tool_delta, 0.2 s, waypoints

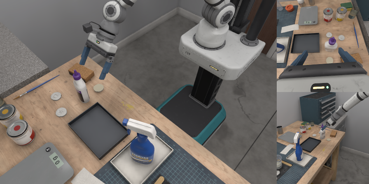R -179 573 576, -42 78 -47, -74 0 68, 107. Camera 1644, 0 78 63, 100 1 0

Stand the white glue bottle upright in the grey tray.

R490532502494499506500
